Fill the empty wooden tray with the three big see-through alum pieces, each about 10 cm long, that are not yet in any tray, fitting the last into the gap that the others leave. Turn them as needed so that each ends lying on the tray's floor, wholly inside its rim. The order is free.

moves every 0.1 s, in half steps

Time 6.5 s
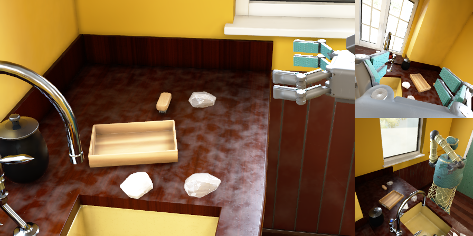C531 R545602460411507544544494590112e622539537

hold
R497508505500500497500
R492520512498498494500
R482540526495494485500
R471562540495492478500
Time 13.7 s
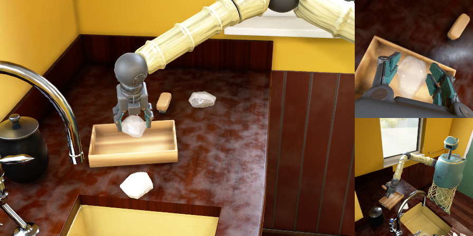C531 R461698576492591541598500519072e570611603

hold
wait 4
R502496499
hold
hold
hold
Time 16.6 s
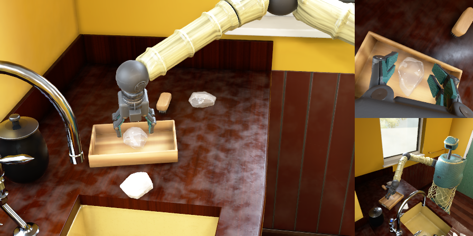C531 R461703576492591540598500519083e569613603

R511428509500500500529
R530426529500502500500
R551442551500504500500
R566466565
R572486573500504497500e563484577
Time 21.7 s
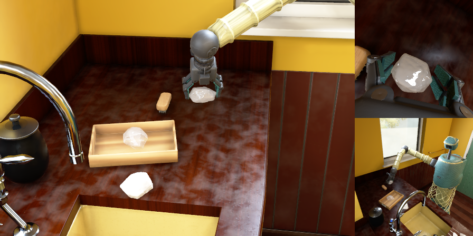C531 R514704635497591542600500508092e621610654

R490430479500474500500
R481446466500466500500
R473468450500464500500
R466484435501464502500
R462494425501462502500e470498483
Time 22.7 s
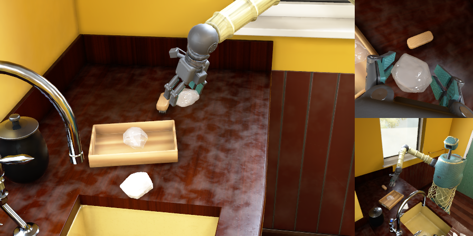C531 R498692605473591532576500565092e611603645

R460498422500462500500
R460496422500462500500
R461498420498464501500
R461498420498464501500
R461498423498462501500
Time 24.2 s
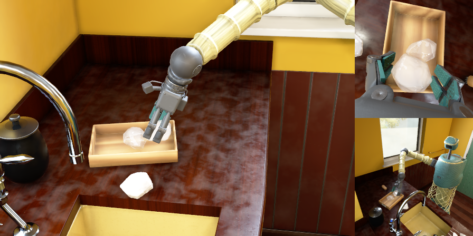C531 R477699566458591505510499599092e593610633

R503506500
R503514500
R503522500
R500528500
R500530500
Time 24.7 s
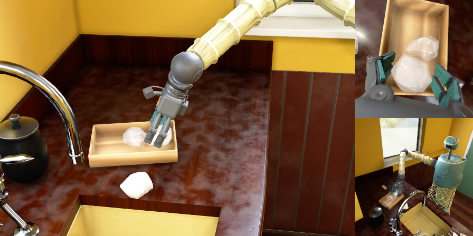C531 R478703566458591505510500599092e592612633

R500526500
R502518499
R502514499
R502510499
R502506499
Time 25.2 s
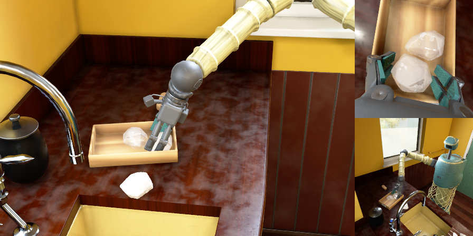C531 R478709566458591505510500599092e591614633

hold
hold
R500498500
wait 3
R502500499500500500511
hold
hold
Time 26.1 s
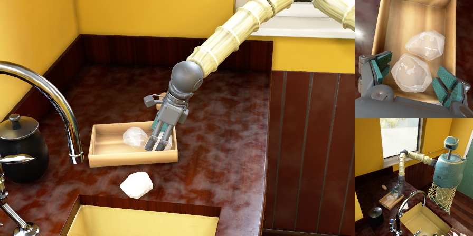C531 R478709566458591505510499599103e591614633

hold
R499494498
R499482498
R500464497
R502444499
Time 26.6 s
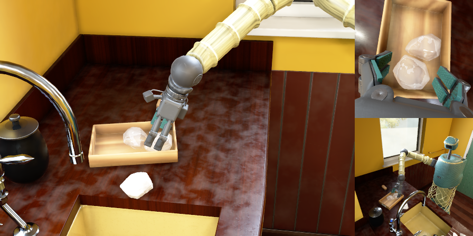C531 R478705566458591505511499599103e591612633

R499428490500500500509
R496422467
R494434440
R490456414500502500500
R487476401
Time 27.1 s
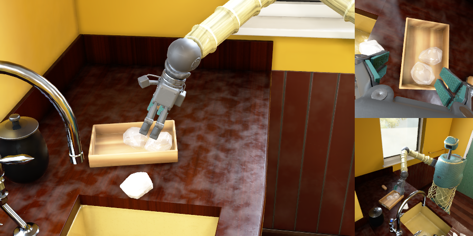C531 R476687551458591505511500599112e589603626

R484484398
R484484398
R486484397
R487492401500502503500e459498433
R484514411e458508436
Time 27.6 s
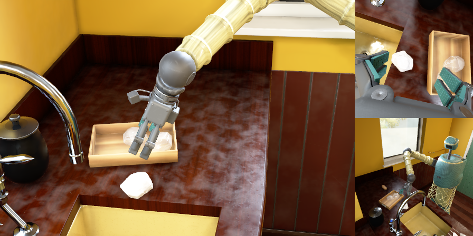C531 R472685523458590506513500599112e577600606

R481532432
R486538465
R492530491
R498514501
R500502500
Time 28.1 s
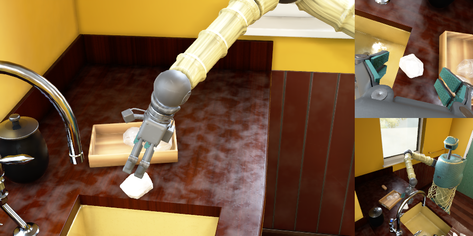C531 R469692517457590505513500599112e571603598

hold
hold
R493514501
R488530502
R486544502500498500500
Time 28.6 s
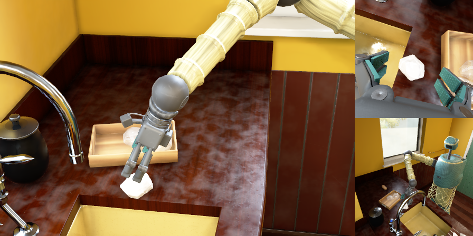C531 R467696517457590505512500599112e570605598

R486548502
R491550502
R496548501
R497544500
R497534500
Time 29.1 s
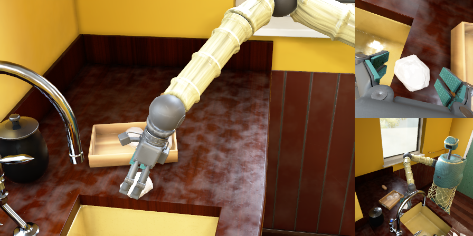C531 R465709517457590505512500599112e567612596

R500518500
hold
hold
R500498500500500500464
hold
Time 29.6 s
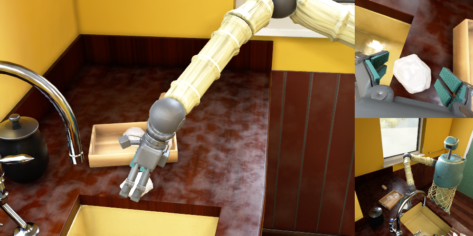C531 R465711517457590505511500599112e566613596

hold
hold
hold
hold
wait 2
R500486500
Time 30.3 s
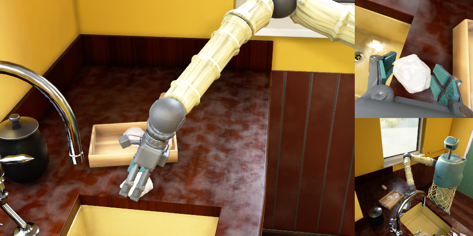C531 R465710517457590505511500599088e566613596

R500468500
R500444500500498500500
R498426504500496500500
R486424527500494500500
R473440555500492500500
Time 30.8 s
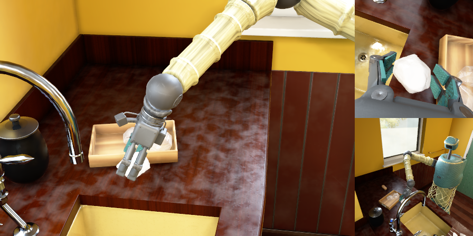C531 R463694521457590504508500600088e570607599

R461466575500492500500
R458488586500492500500
R456498587500492500500
R455498589498492501500
R455498589498492501500
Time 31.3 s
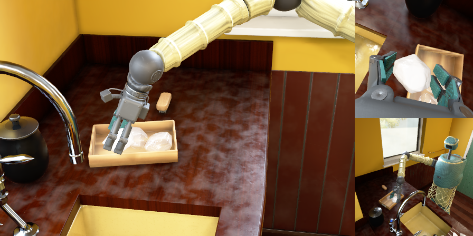C531 R451692545457590499500501600088e573613610

R456500587501492502500
R463510576501492502500
R470520560501494502500
R482528534501496502500
R493528514500496500500
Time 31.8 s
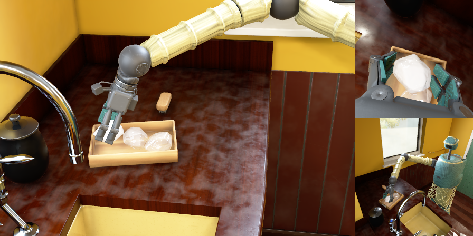C531 R442696561457590497494500600088e574621615

R500514503
R502502499
hold
hold
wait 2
R503496497
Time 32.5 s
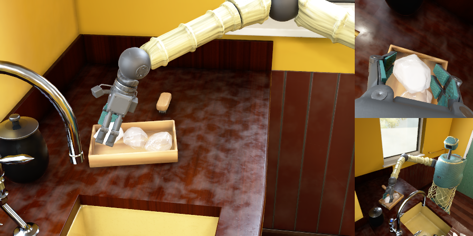C531 R442699562457590497493500600088e573622616

hold
hold
hold
R502504499
R504514499
R503522500
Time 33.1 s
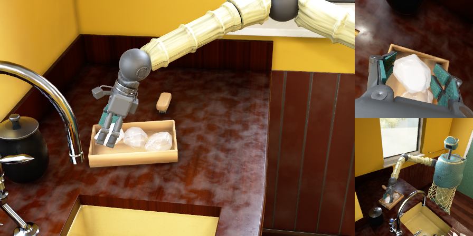C531 R443700561457590497493500600088e573623616

R500526500
R500526500
R502524499
R502520499
R502514499
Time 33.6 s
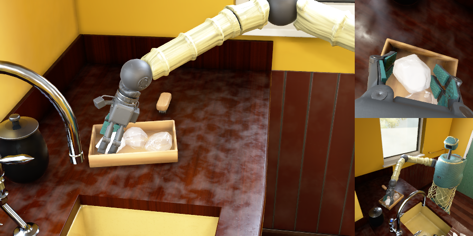C531 R443707561457590497493500600088e572626616

R502508499
R502504499
hold
hold
R499502498500500500510
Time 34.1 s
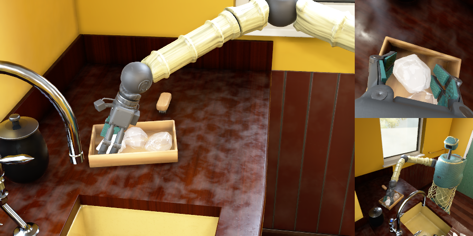C531 R443709561457590497493500600089e572627616

hold
hold
hold
R503490500
R502478499
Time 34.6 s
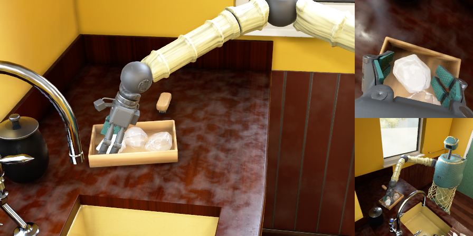C531 R443708561457590497493500600098e572627616

R500458500
R500442500
R507426499500500500514
R520416496
R539416496
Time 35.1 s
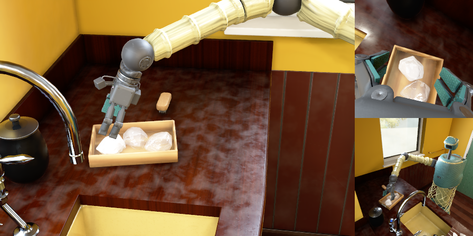C531 R446690561457590497493500600112e576619617

R559422495
R573432496
R576440496
R564452495
R543468495
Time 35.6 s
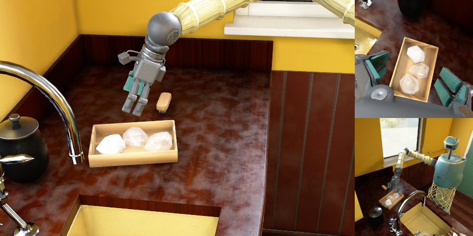C531 R464673560456590497493500600112e588606626

R523484496
hold
hold
hold
hold
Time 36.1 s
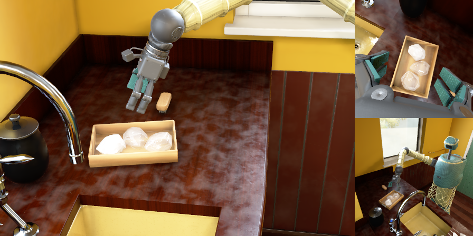C531 R465672560457590497493500600112e590604627

hold
hold
hold
hold
R502498499
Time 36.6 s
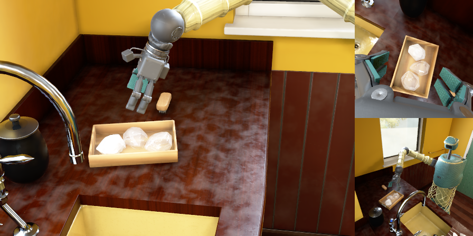C531 R465672560457590497493500600112e590605627

hold
hold
R500500500
done
